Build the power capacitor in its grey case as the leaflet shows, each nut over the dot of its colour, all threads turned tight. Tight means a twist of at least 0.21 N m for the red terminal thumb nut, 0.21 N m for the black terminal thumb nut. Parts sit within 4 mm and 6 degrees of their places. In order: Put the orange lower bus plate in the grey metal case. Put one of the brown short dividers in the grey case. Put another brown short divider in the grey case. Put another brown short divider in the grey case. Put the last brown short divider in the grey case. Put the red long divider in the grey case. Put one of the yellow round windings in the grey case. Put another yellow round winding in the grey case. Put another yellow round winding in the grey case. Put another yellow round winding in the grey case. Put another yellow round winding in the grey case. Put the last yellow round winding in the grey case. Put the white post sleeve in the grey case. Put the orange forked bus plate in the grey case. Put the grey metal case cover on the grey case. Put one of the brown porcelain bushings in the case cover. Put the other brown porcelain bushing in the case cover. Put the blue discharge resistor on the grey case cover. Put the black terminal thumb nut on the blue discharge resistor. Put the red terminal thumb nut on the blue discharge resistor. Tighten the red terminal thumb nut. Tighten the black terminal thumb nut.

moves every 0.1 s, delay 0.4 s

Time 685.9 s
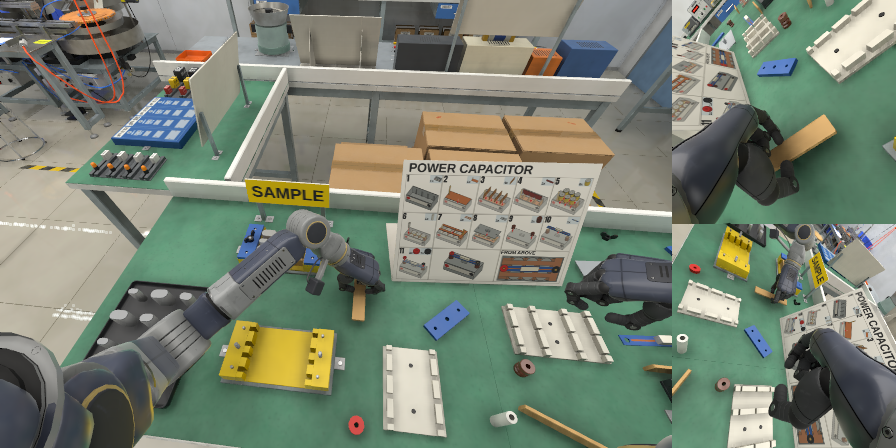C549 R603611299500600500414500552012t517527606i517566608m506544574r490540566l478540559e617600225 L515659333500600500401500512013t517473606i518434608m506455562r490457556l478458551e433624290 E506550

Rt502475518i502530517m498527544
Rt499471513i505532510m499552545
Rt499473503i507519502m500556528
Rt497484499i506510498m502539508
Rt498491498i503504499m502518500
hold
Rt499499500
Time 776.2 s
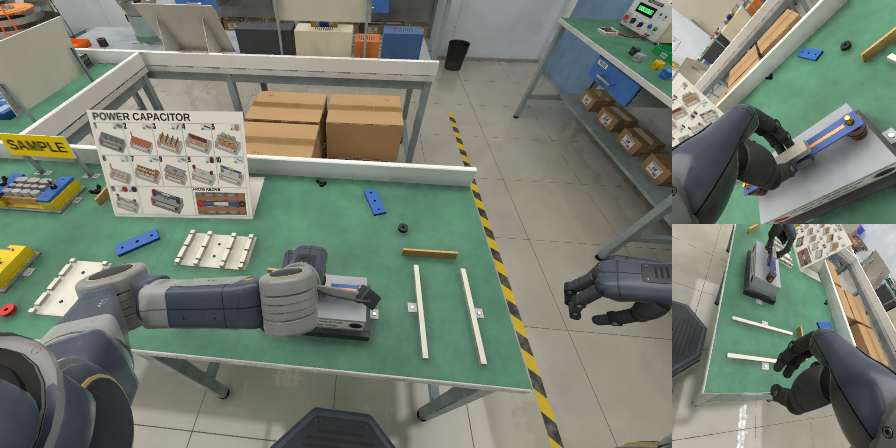C549 R603613299500600499415501552015t515532624i524562625m506562625r490540566l479539559e622583216 L491632324496600508492508401011t515469624i524443625m507442626r490457556l478458551e416606303 E506550

L499500499t501485496i499506498m499510495
L499499499t500495499i500502500m500504499
L499498499t500501500i500499500m500499500
L499496499t500502500i500498500m500498500
L499485499t500503500i500497500m500496500e505494508
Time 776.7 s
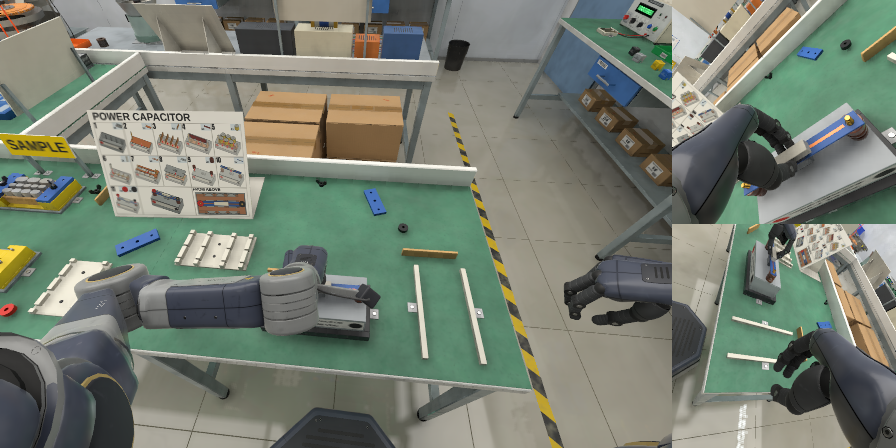C549 R603613300500600499415501552015t515532624i524562625m506562625r490540566l479539559e622583216 L491632324496600508492507401011t515468624i524443625m507442626r490457556l478458551e416606303 E506550

L501473501t500504500i500496500m500496500e510491515
L510468510500503500500t500510500i500487500m500487500r500502503l501502502e518487520
L520471520499505500500t500513500i500483500m500483500r500503504l500501503e521485522
L529491530499508500500t500510500r500502507l501502506e517489515
L535513536499510499500e512495508
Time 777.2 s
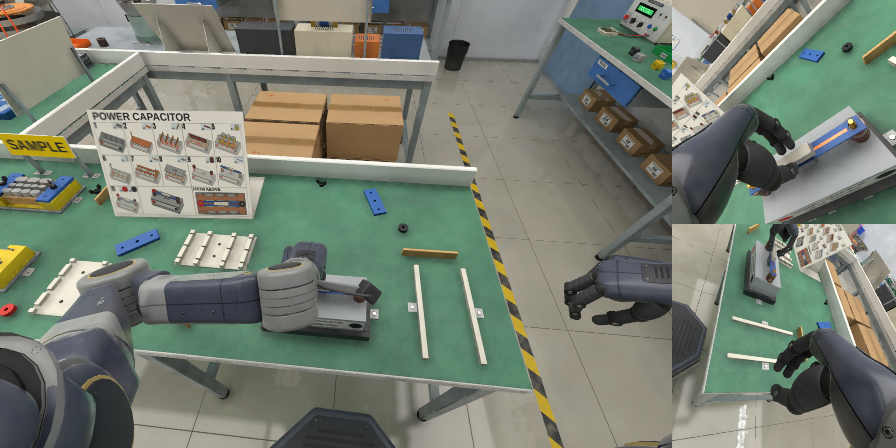C549 R603613300500600499415501552015t515532624i524562625m506562625r490540566l479539559e622583216 L491626325496600508492507401018t515472625i524439625m507439626r490457556l478458551e419604307 E506550

L536524537499510499500r500500504l500500503
L535526537499510499500l500500502
L535527537499510499500t501500500r500500502l500500502
L535528536499510499500r500500502e520498507
L535527537499509498500e523496508
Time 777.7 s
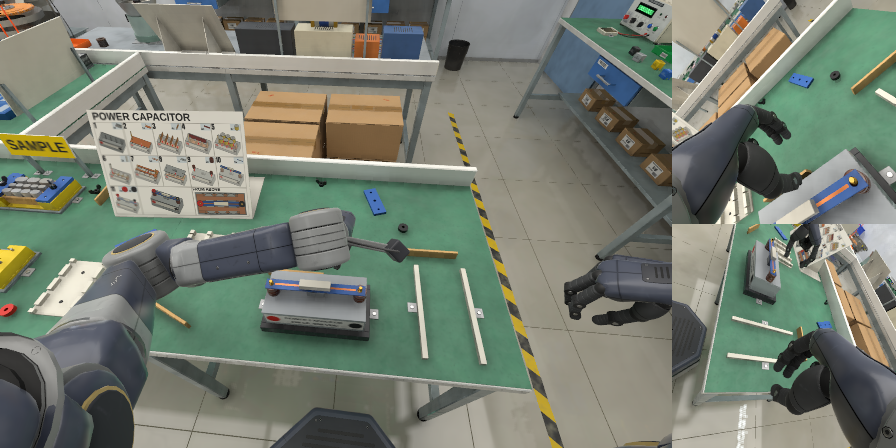C549 R603613299500600499415501552015t515532624i524562625m506562625r490540566l479539559e622583216 L507624341497600505477504403048t514485625i524422626m507422626r490460564l479460557e428599314 E506550

L535527537499509498500e526496507
L535528537500510499500e531495506
L535527537500510499500e535494505
L534526536500509498500e539493504
L532526534500509498500
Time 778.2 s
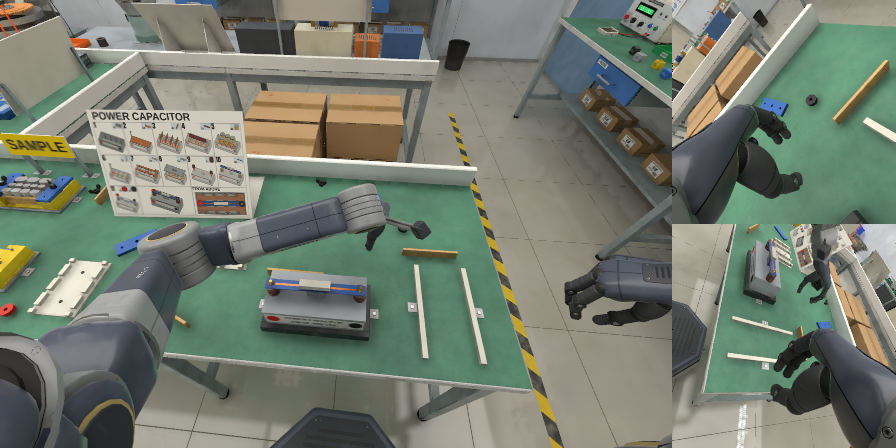C549 R603613299500600499415501552015t515532624i524562625m506562625r490540566l479539559e621583216 L528639361498600501460501408048t515485625i524422626m507422626r490460566l478461559e441597318 E506550

L527522530500508499500
L521518524500506499500
L512510514501504499500
L502504505
L497500501
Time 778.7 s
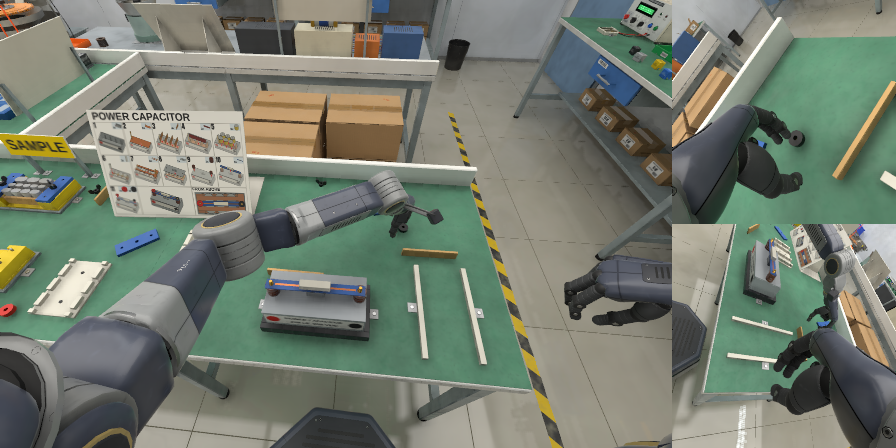C549 R603613299500600499415501552015t515532624i524562625m506562625r490540566l479539559e621583216 L546653380499600499445499417048t515485625i524422626m507422626r490460566l478460559e464593320 E506550

hold
hold
hold
L500505499t500494500i500505500m499506500
L499510499501500500500
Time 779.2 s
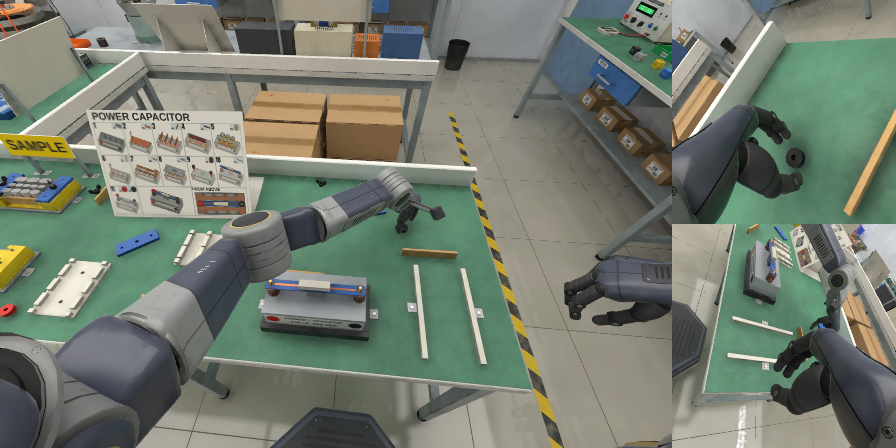C549 R603613299500600499415501552015t515532624i524562625m506562625r490540566l479539559e621583216 L550655384500600499442500419048t515485625i524422626m507422626r490460566l478460559e470592318 E506550

L499511499i500505500m500506500
L499510499t500495500i500506500m500506500
L499505499t500495500i500505500m500506500
Lt500495500i500506500m500506500
Lt500494500i500506500m500506500
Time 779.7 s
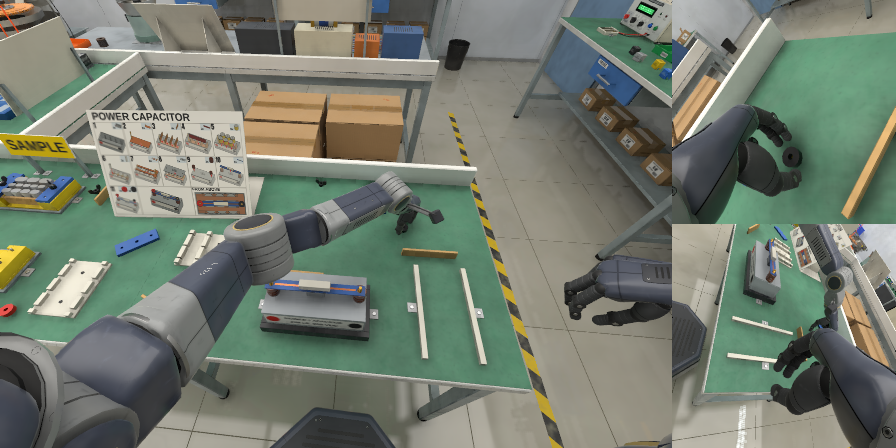C549 R603613299500600499415501552015t515532624i524562625m506562625r490540566l479539559e621583216 L550659384500600500442500418037t515479625i524427625m506427626r490460566l478460559e472593317 E506550

Lt500493499i500506500m500506499
Lt500493499i500506500m500506499
Lt500497499i500502499m500502499
Lt500490498i499503499m500504499r500500499
Lt501484496i499506498m500506497r500500497l501500498
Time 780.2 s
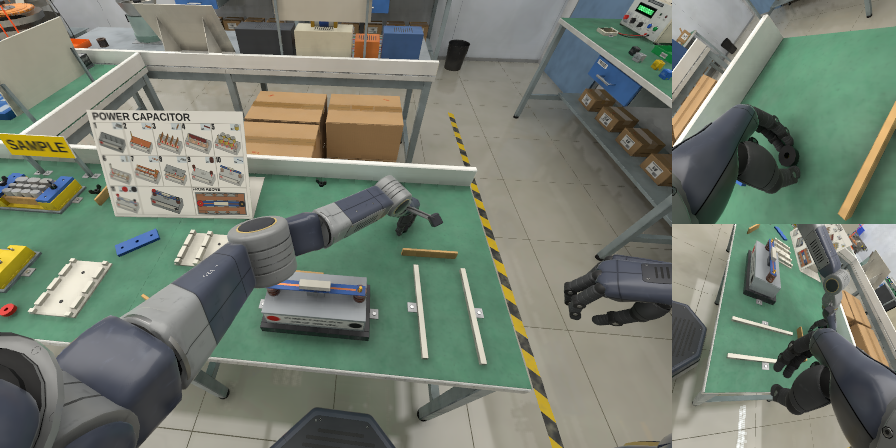C549 R603613299500600499415501552015t515532624i524562625m506562625r490540566l479539559e621583216 L550660384500600500442500419025t515476625i524435626m506436626r490460566l478461559e472593317 E506550

Lt501479494i498508497m499508496
Lr500500497l501500497
L499499499i498509498m499508497r500500497
L498487497i499509498l501500498
L497472494500499500500t501482495r500500497l500500498
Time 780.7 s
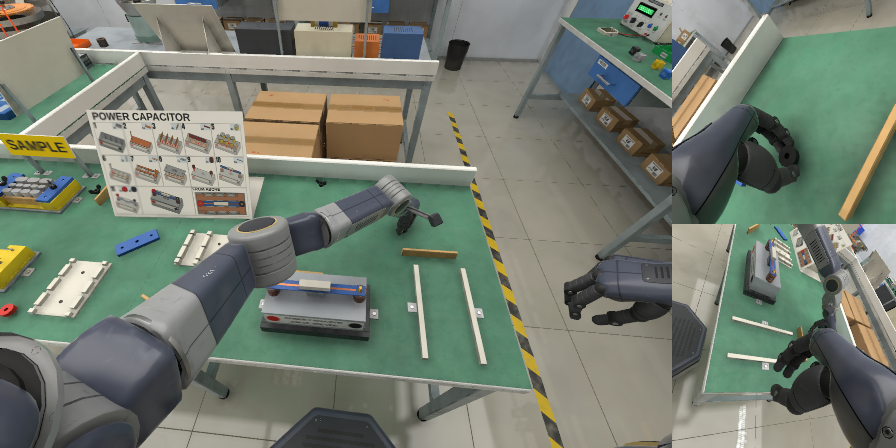C549 R603613299500600499415501552015t515532624i524562625m506562625r490540566l479539559e621583216 L550660384500600500442500419022t515474625i524437625m506437625r490460564l479460558e472593317 E506550

L494464482500493500500e476489511
L491465468500488500500m500509496r500499497l500500498e473490511
L488466459500485500500e476495507
L486464453500482500500r500499498l500499498e483497504
L486464450500481500500e490496503
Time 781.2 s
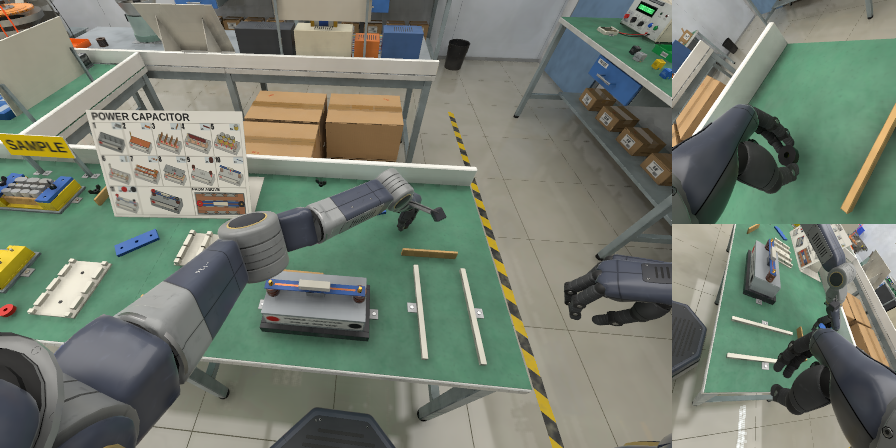C549 R603613299500600499415501552015t515532624i524562625m506562625r490540566l479539559e621583216 L549651380500600500446500416021t515473624i524436626m505437625r490460560l479460555e465591320 E506550

L486464449500481501500i498510497m500509497r500499498l500499498e499495502
L485464448499481501500e506493502
L486464448499481500500e511486504
L486465449499481500500r500499499l500499499e517486503
L486467450499481501500e524488500
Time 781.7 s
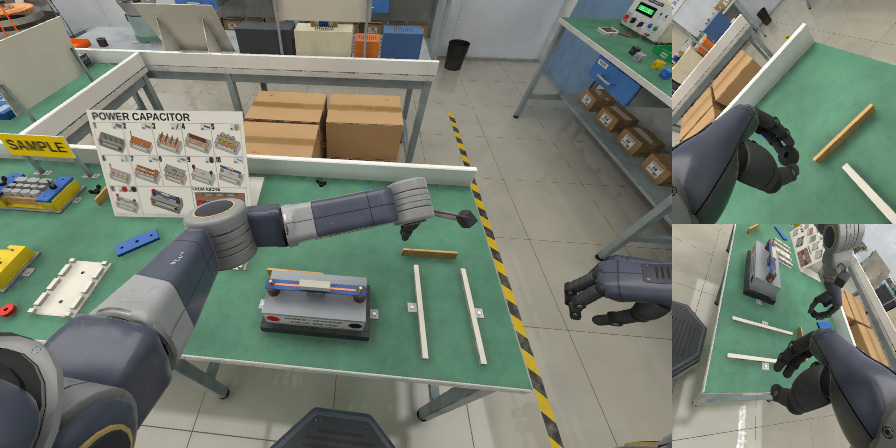C549 R603613299500600499415501552015t515532624i524562625m506562625r490540566l479539559e621583216 L542632356501600502476502403021t515473624i524437626m506437625r490459557l478459552e456589323 E506550

L489481460499485501500e520488500
L494503475499492501500e510490501
L496512488499497501500e503495501
L498507496
L499501499
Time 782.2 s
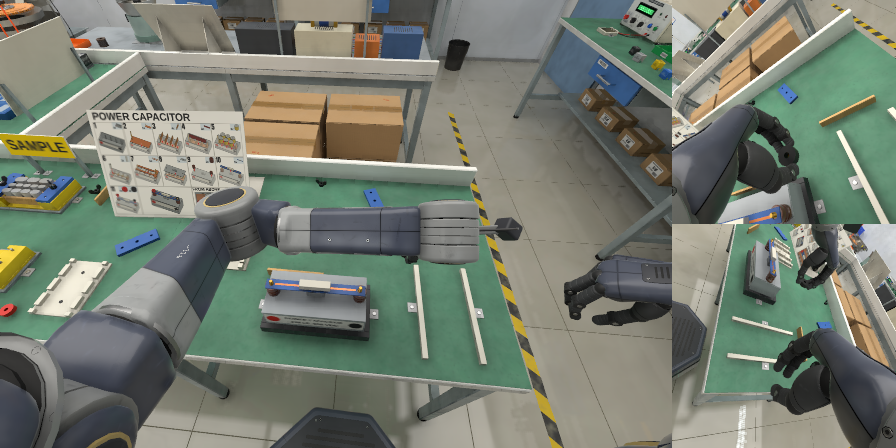C549 R603613299500600499415501552015t515532624i524562625m506562625r490540566l479539559e621583216 L536616332501600502507502400021t515473624i524437626m506437626r490458556l478458551e462584324 E506550

hold
hold
B498505500
B493517502
B487531503
B483539504
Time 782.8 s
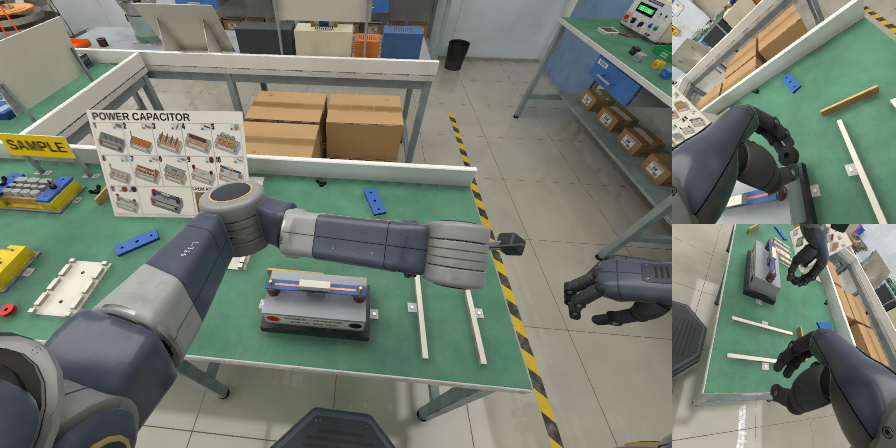C549 R603613299500600499415501552015t515532624i524562625m506562625r490540566l479539559e621583216 L534619328500600501512501401021t515473624i524437626m506437626r490458556l478458551e464582324 E506550

R493496497501500499500 B483538504
Lt500482495r499499500 B487529503
B494514501
hold
hold
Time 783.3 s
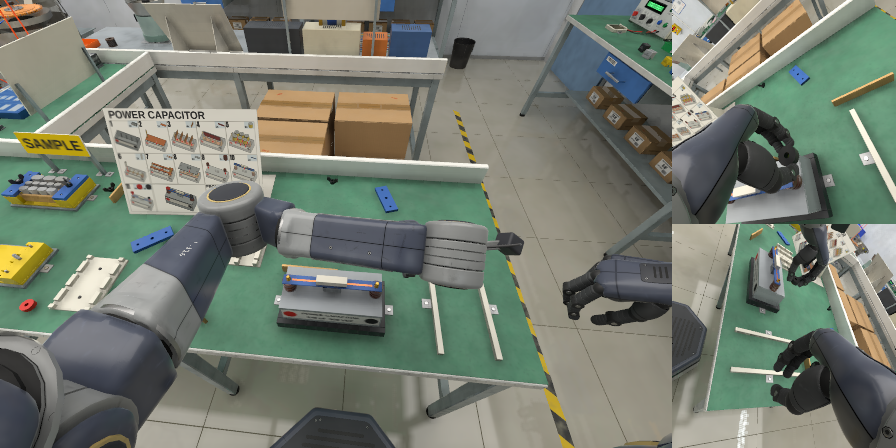C549 R602612299501600500415501552015t515532624i524562625m506562625r490540566l479539559e619583215 L534619327500600501512501401021t515473624i524437626m506437626r490458556l478458551e461582323 E506550

hold
hold
hold
hold
hold
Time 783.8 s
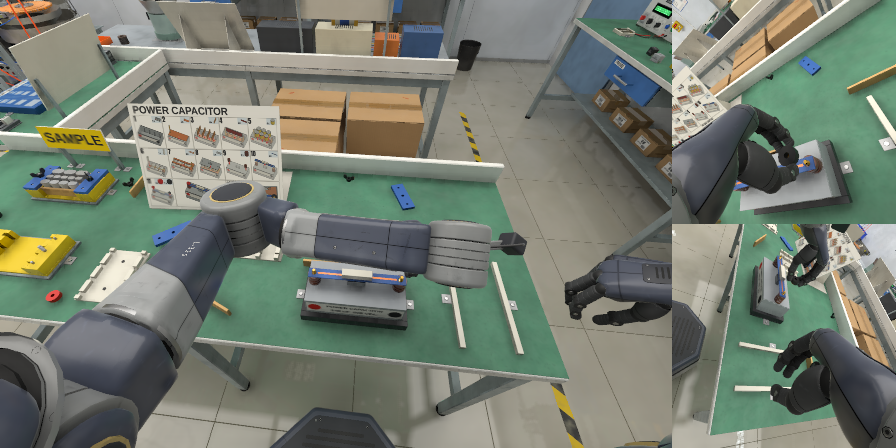C549 R603613300500600500415500552015t515532624i524562625m506562625r490540566l479539559e621583216 L535619328500600501512501401021t515473624i524437626m506437626r489457556l478458551e464582324 E506550

hold
hold
L498507499e498497501
L498515498e497495502
L498516498e498499501
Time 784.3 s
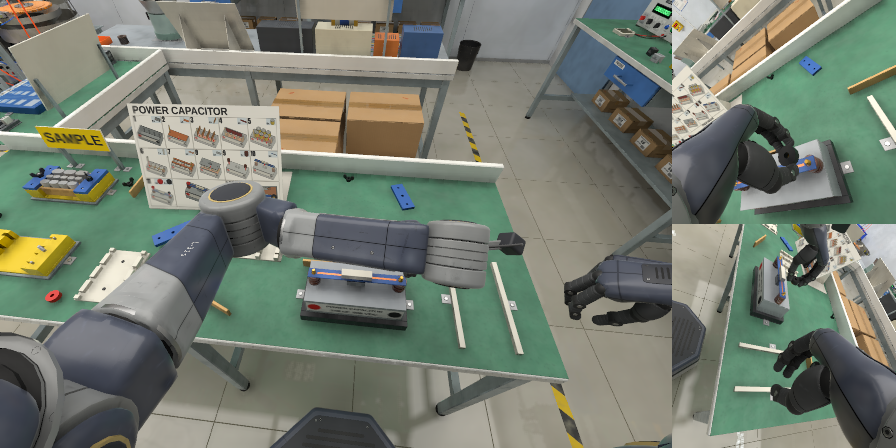C549 R603613299500600500415500552015t515532624i524562625m506562625r490540566l479539559e621583216 L535619328500600501512501401021t515473624i524437626m506437626r489457556l478458551e465582324 E506550

L499513499500500499500e499504499
L500508499
hold
hold
hold
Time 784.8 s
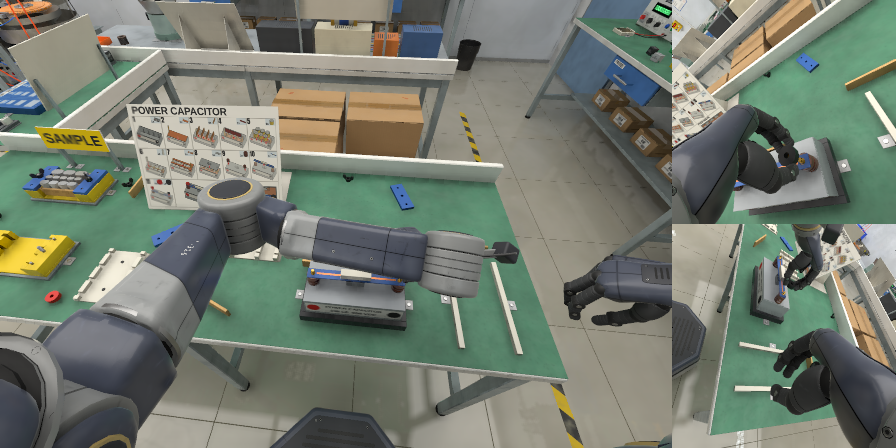C549 R603613299500600500415500552015t515532624i524562625m506562625r490540566l479539559e621583216 L535624327500600501512501401021t515473624i524437626m506437626r489457556l478458551e464581324 E506550

hold
L499502499501500500500
L499505499t500483495i498511496
L499507499501500501500
L499507500
L499507499
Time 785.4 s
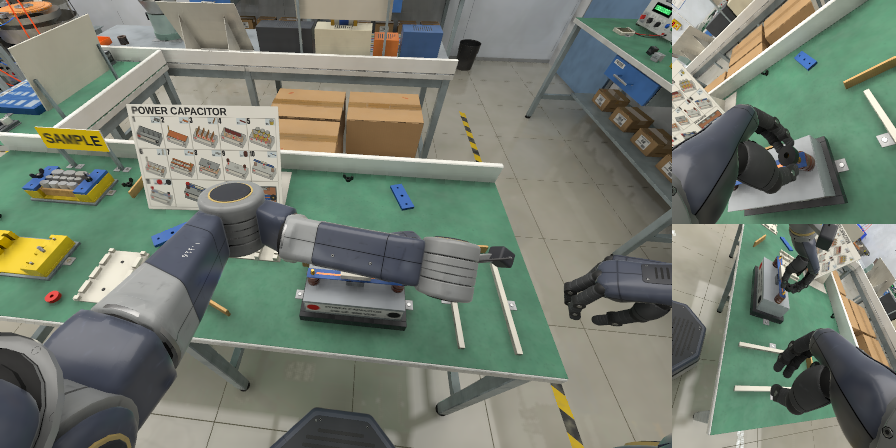C549 R603613299500600500415500552015t515532624i524562625m506562625r490540566l479539559e621583216 L535627327501600501512501401021t515473624i524437626m506437626r489457556l478458551e463582324 E506550

L499506499
L499504499
hold
hold
L498500499500514500500
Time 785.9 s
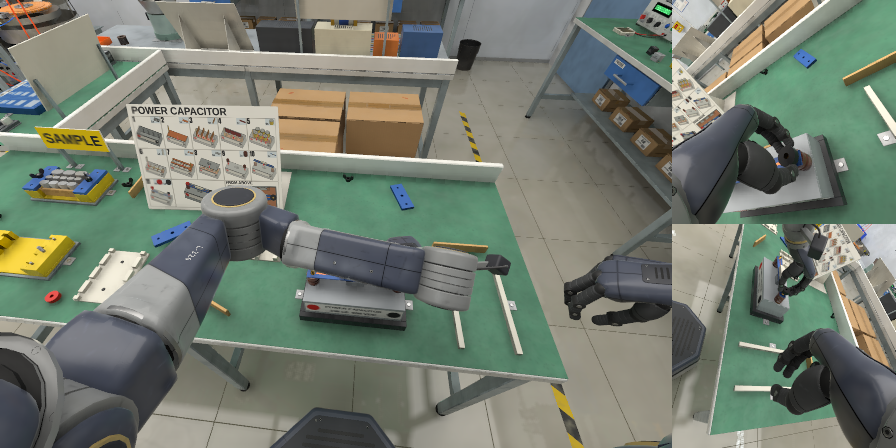C549 R603613299500600500415500552015t515532624i524562625m506562625r490540566l479539559e621583216 L535631327500600502512502401021t514474624i524438625m506438626r489457556l478458551e463584323 E506550

L498500499500528500500e471492507
L498500499500533499500
L498500499500533499500e464491504
L498500500500534500500
L498500500500534500500
